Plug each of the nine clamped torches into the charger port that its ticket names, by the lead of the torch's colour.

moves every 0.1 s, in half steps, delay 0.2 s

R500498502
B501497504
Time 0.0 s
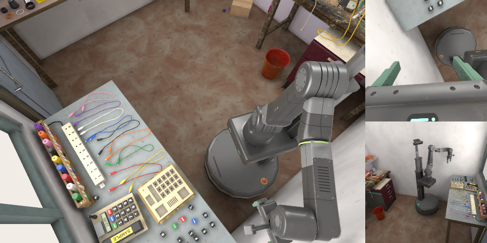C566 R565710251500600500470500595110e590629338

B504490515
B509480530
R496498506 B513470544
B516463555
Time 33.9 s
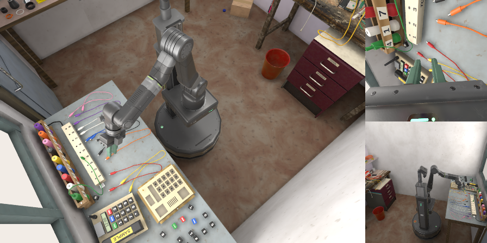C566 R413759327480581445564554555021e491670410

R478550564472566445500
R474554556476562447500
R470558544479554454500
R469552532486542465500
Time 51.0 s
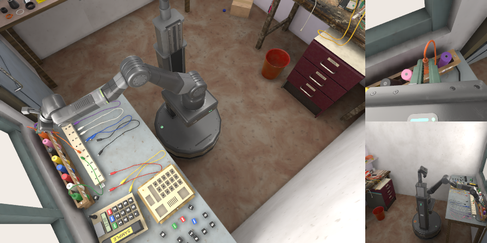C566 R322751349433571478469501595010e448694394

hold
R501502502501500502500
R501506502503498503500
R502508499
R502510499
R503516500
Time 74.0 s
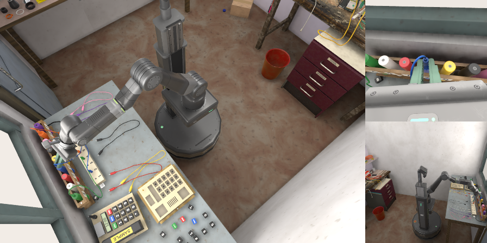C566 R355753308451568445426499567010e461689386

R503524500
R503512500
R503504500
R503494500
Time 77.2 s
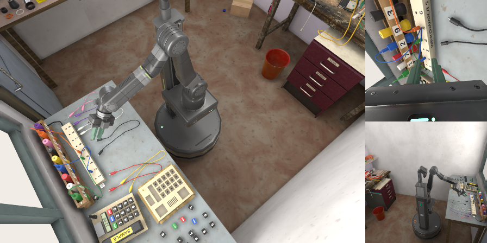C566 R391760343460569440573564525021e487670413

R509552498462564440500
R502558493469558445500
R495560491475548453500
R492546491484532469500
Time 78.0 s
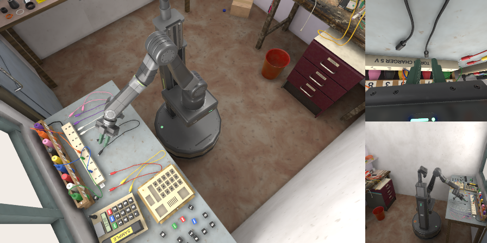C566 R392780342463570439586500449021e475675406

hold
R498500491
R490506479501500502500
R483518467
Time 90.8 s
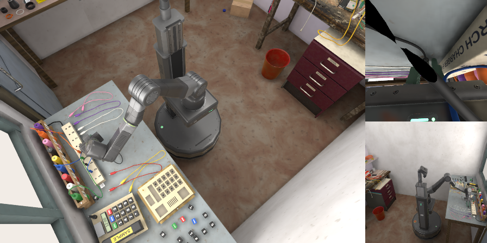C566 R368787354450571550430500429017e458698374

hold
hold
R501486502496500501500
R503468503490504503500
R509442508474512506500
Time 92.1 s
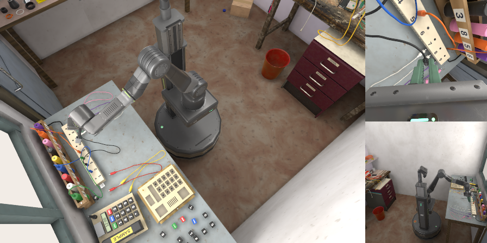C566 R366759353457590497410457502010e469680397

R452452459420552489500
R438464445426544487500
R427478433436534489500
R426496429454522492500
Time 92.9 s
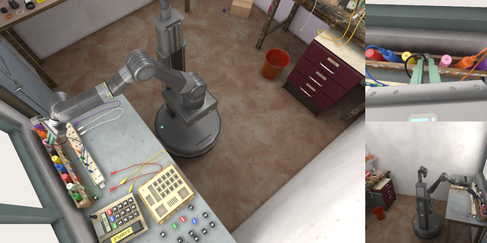C566 R340750331453571448426501568010e453690396

hold
hold
hold
hold
R504502499498500501500
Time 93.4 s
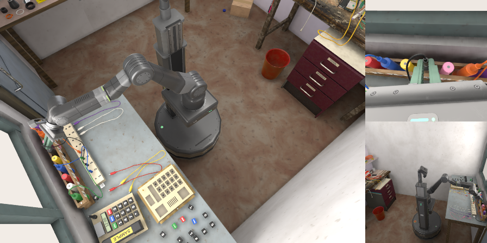C566 R338750329453570447426501568010e452691394

R504506499
R504508499
R503510497
R502516499
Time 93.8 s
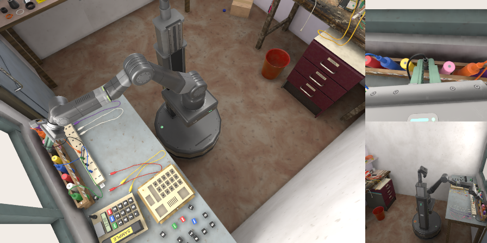C566 R339752329452570446426502568010e452691394

R503522500
R503528500
R503532500
R503536500
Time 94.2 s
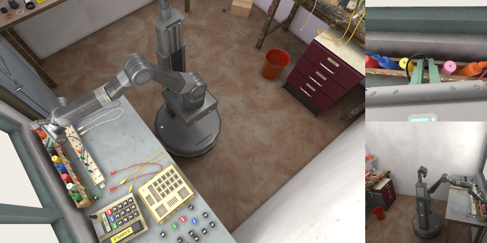C566 R339754329451568445426501568010e452691394

R503532500
R503524500
R503514500
R503504500
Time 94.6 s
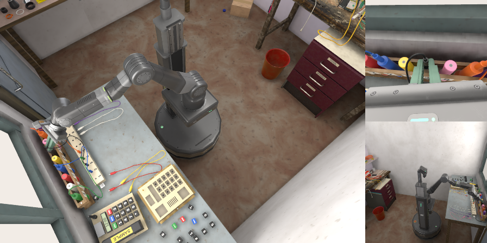C566 R339754329450567445426501568010e451691394

R503496500
R504494502
hold
R504494502
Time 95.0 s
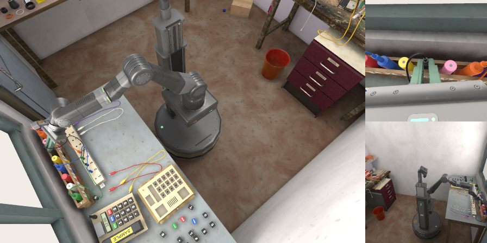C566 R338754329452570447426502568010e451692394

hold
R503498500
hold
hold
hold
R503498500500500500511
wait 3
R503498500
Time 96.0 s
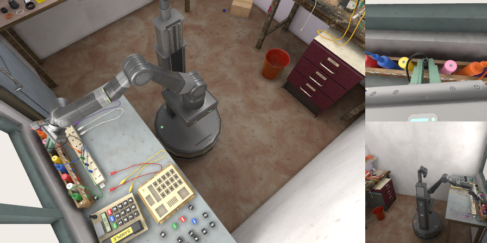C566 R338754329452570446426502568021e451692394

R509494508
R517486517500502500500
R534476534500504497500
R550474552500506494500
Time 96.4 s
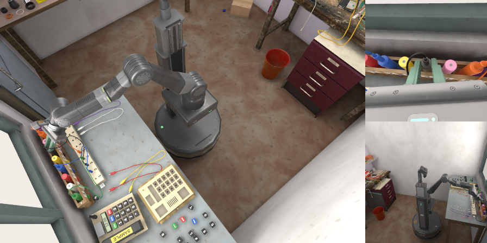C566 R340754330452570447427502568021e453690395

R564470569497514490500
R574472581493522485500
R574480581486532478500
R565492573478542471500
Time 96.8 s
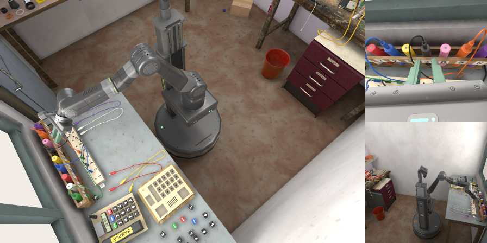C566 R351748342452571449433507574021e466679405

R549506558469556464500
R538514544462566459500
R527520532460572456500
R521524527457574455500
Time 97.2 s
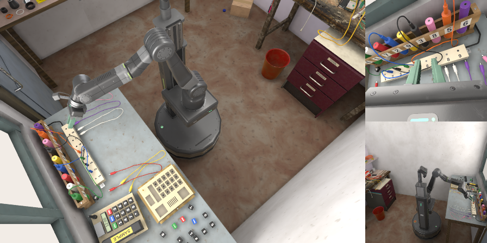C566 R363747357451573452468536588021e477673413

R515526521455572457500
R513524518454572458500
R510526515454574458500
R509526513454574458500
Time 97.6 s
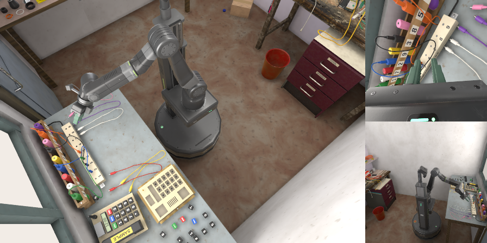C566 R367753363450574455531563571021e479672414

R508530512454574458500
R505532512455574460500
R503534510455574460500
R502536509455574460500
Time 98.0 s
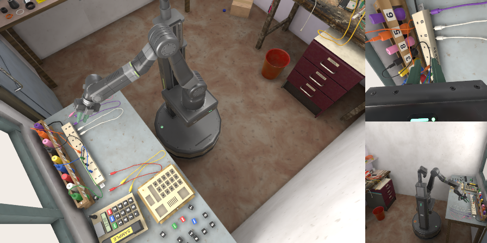C566 R368758365449575457573564524021e478672414

R498544507455574460500
R493552504456574461500
R489556499462566464500
R488556495468554469500
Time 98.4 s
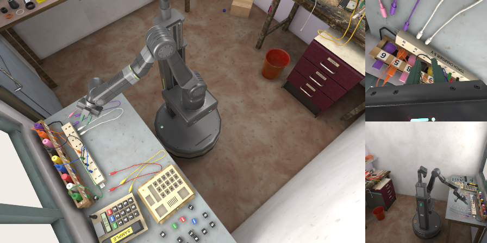C566 R368769367449577460583530453021e473674411

R488544495479538478500
R490530495490522488500
R496514495495510494500
hold
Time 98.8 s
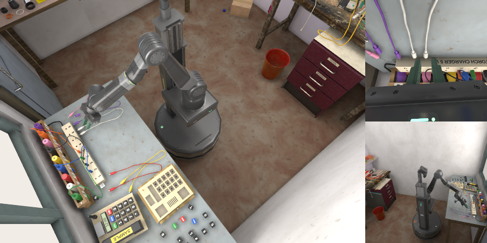C566 R365780367451579463563502423021e466678408

hold
R495502494
R487508488
R479518481
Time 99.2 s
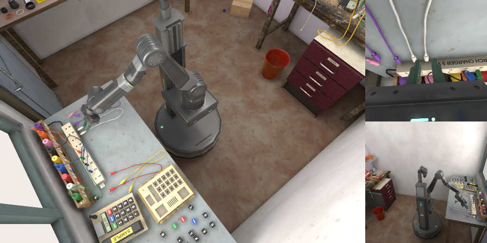C566 R364781366452579463561500421021e465679407

R475526480
R483526486
R494518492
R500508497
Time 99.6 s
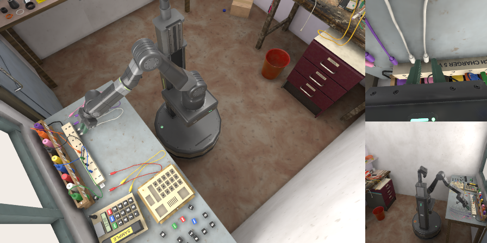C566 R359786362452579463561500421021e459683404

hold
R503500500
R503500500501502502479
hold
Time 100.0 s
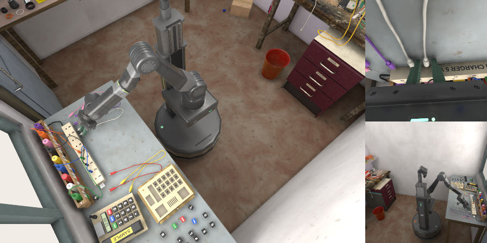C566 R358788362452579463561500421021e458684403

hold
hold
hold
hold
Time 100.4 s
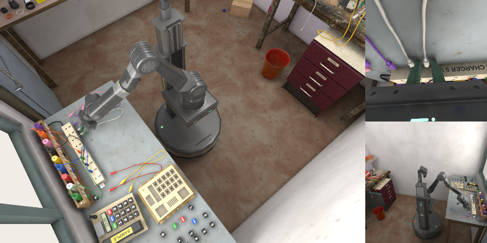C566 R358788362451579464561501420011e458684403

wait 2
R506486500500498503500
R510470502502492506500
R527456504515480514500
R546450505531466521500
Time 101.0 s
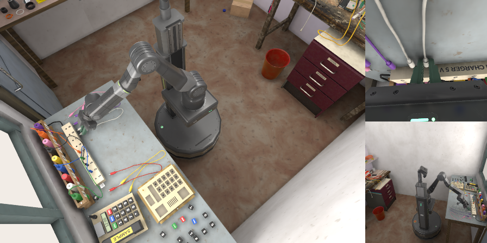C566 R359786362450579463562502421010e460682404

R566454504545452525500
R579464503553440528500
R589472490556432529500
R593478473553432525500
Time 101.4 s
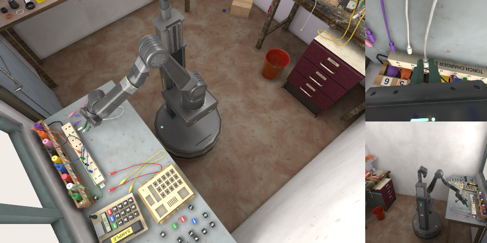C566 R370777363448579468579531447010e474675407

R594484456548432525500
R595488442545430525500
R595490432542430525500
R591492425539432524500
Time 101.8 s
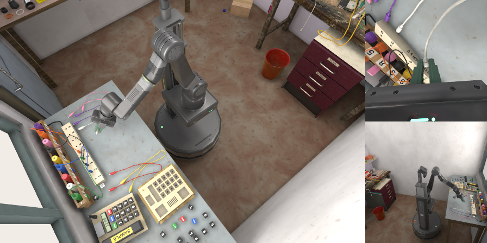C566 R390772356447580472582557509010e487671409

R581492420536432527500
R570494416539430530500
R549494413541428536500
R525494413542430540500
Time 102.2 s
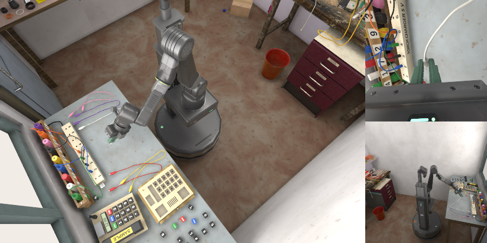C566 R409770339446578469549560563010e494670407

R496494412543432545500
R470496413545436546500
R444500413543444547500
R430504418538452544500
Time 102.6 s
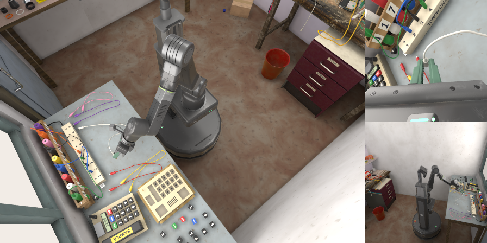C566 R411769320440572464491538592010e490674396

R423512432529466533500
R426518450518482524500
R446518467509492513500
R467512483502498506500
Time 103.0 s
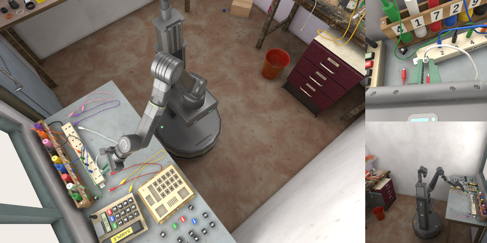C566 R396772303432563462455505589010e478683383

R485504495
hold
hold
hold
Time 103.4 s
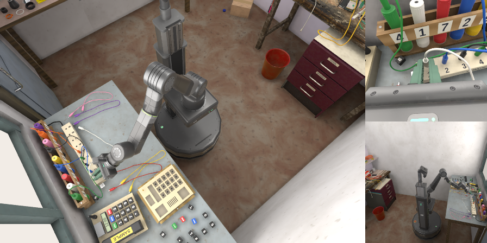C566 R390774299430561462453501588010e475685380

hold
hold
hold
hold
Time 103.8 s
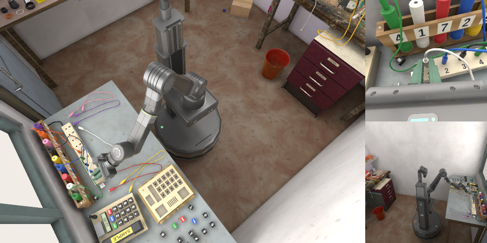C566 R390774299430561462453501588010e475685380

R500500503501500502500
R500504503
R500508503501498502500
R500512503
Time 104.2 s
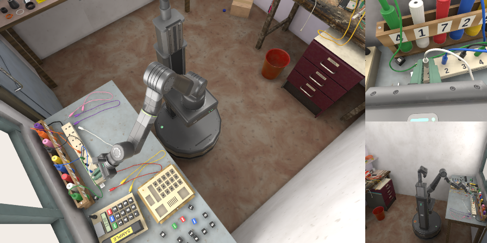C566 R390775299430561463453500588010e475686380

R501516502
R501522502
R501528502
R503530503
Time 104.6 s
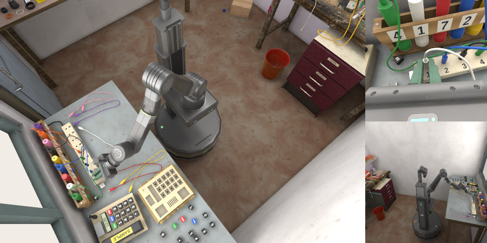C566 R390777299430560462452500588010e473687379

R501530502
R503530503
R503524503
R503512503
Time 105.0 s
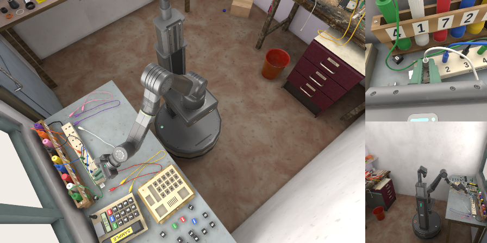C566 R390778299429558461452500588010e472687379

R503502503
R503494503
R503492503
hold
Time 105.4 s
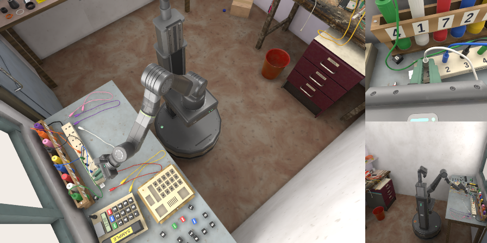C566 R390778299430560462452500588010e473687379

hold
R501498502
hold
hold
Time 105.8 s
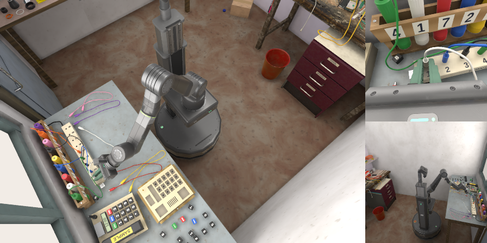C566 R389778299430561462452500588010e473687379

hold
R503498503500500500511
hold
hold
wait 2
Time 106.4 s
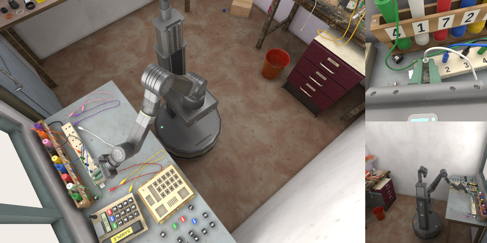C566 R390778299430561462452500588021e473687379

R510492505
R520480512
R542466525501496502500
R564458535505492503500
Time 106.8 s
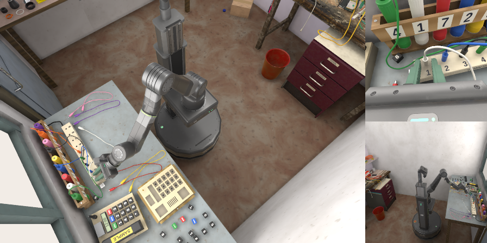C566 R392776300430561462452500588021e475685381

R576452540511486507500
R578454542516480510500
R558464540524478513500
R534478537534476518500
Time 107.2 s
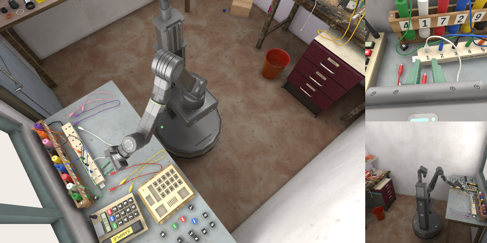C566 R405768307431561460445493583021e483678389

R505492546549470524500
R481498561564466529500
R465504572574464529500
R453506577580464526500
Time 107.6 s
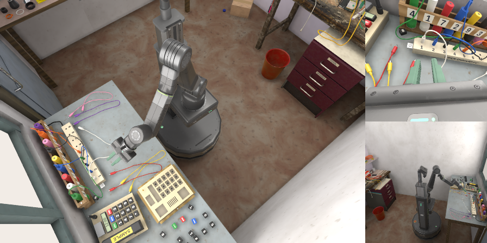C566 R410764317430562464433460563021e491673398

R446508578582464522500
R443510578584464518500
R440512578584464512500
R437514577582464506500
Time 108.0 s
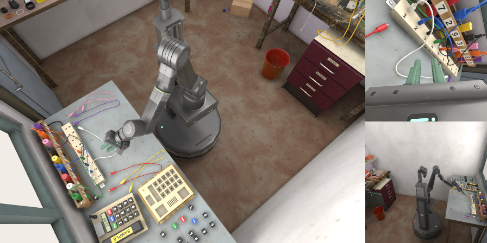C566 R397766336425565485434425499021e488673400

R434516577581464499500
R433516576580464495500
R431524570580464489500
R427528565576464485500
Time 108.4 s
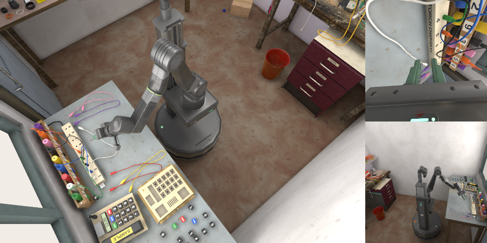C566 R383770353427568505444444440021e480675398

R426534552567468483500
R432536540554472483500
R447530524538480486500
R468520512522490492500
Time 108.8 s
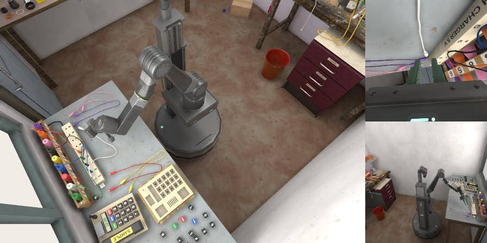C566 R367777364432570523458489410021e467683393

R487510503510496497500
R496502501
hold
hold
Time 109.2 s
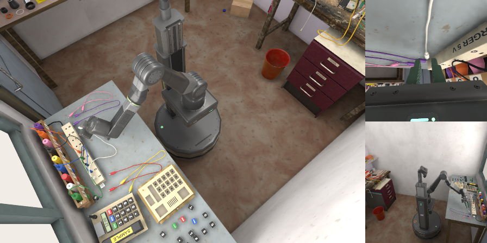C566 R362780366434571527463501407021e463686391

hold
hold
hold
R504498499
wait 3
R491502505
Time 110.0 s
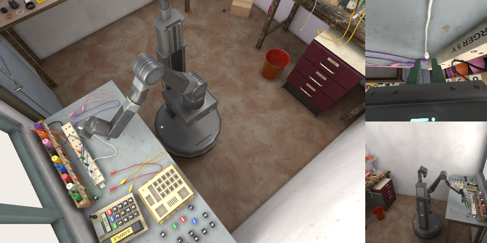C566 R362780366434570527462500407021e463686391

R478508508498498501500
R466520513
R462528514
R475528511
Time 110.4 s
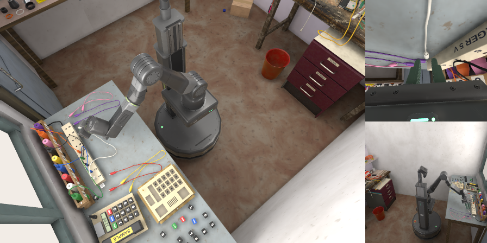C566 R359782367434570526463500407021e461687391

R490520503
R498510501
hold
hold
